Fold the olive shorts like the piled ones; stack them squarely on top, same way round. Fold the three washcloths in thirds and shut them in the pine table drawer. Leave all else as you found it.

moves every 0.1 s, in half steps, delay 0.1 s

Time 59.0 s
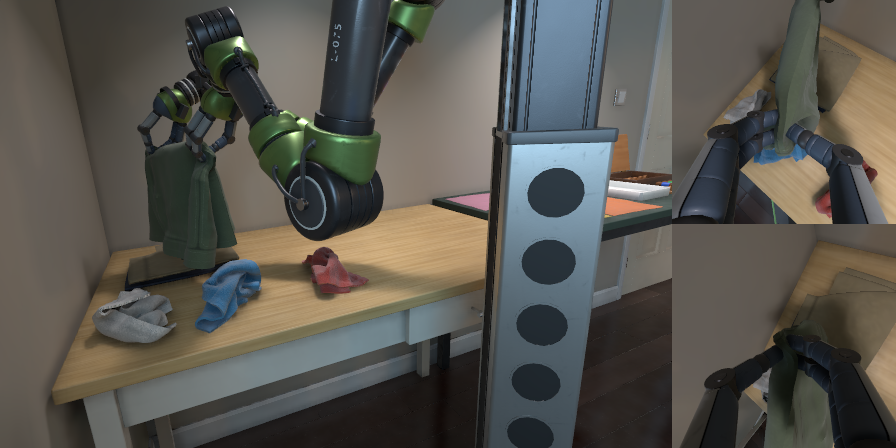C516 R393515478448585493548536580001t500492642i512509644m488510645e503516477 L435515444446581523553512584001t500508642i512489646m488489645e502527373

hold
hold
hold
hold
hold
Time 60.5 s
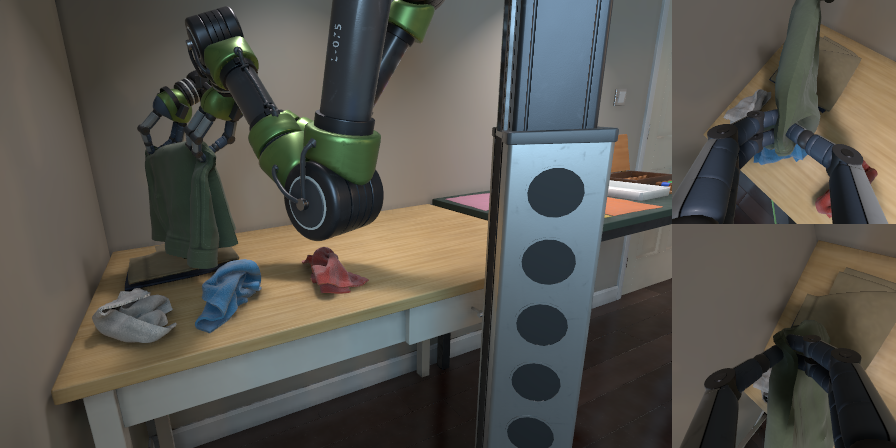C516 R393515478448585493548536580001t500492642i512509644m488510645e503516477 L435515444446581523553512584001t500508641i512489646m488489645e502527373

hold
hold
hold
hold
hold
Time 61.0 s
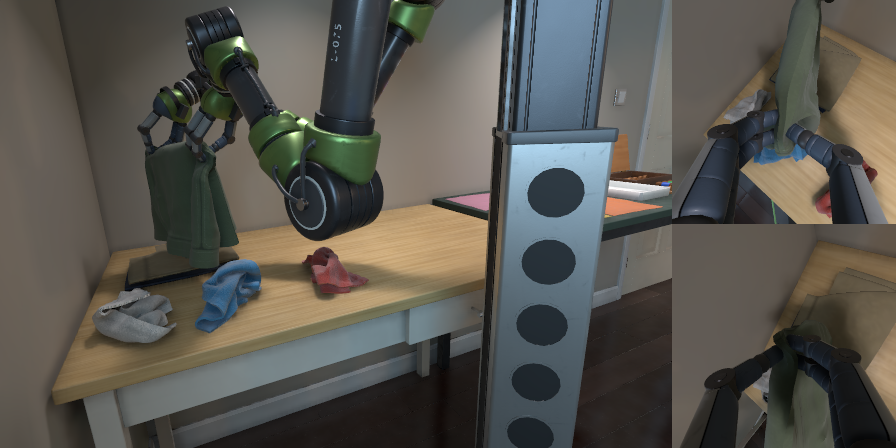C516 R393515478448585493548536580001t500492642i512509644m488510645e503516477 L435515444446581523553512584001t500508641i512489646m488489645e502527373

R497498503 L499498502
R492500508 L494496507
R484498514 L486496513
R478498521 L479496517498500501500
R470498527498502501500 L469498522496500501500
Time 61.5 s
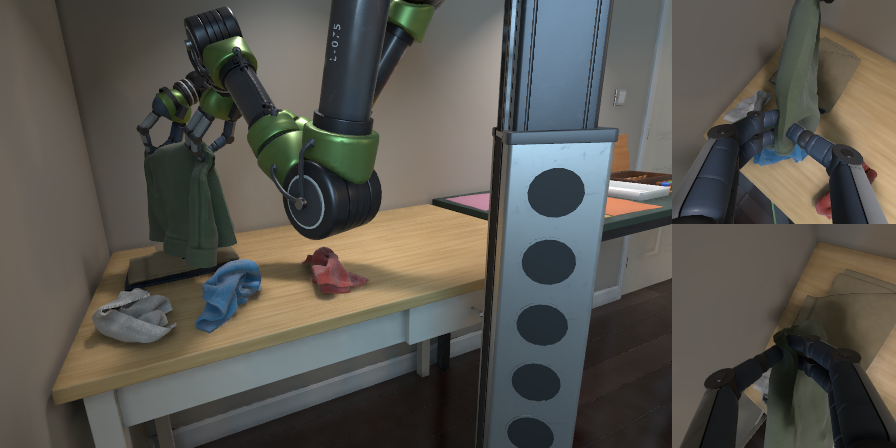C516 R391515480448585493548536580001t500492642i512509644m488510645e501515478 L434515445446581523553512584001t500508641i512489646m488489645e500527374

R464498533497502503500 L461498529493500502500
R457500542496502505500 L450498532490502506500
R453500549494504507500 L442498536486502506500
R450500552492504508500 L438498537483502510500
R451500551491506510500 L435500534478502511500
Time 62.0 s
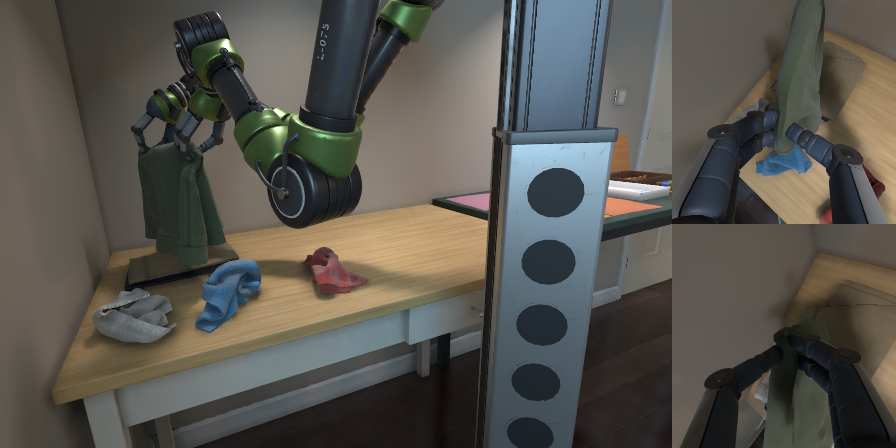C516 R383515487446584491549539578001t500492642i512509644m488510645e496511482 L424515451444581518554518582001t500508641i512489646m488489645e492523382

R453500549490506512500 L436500530476502512500
R458500544490508512500 L439500526474502511500
R461500541489508511500 L442500521474502511500
R464500538489508511500 L445500520474502511500
R467500535489506511500 L448500516473502513500
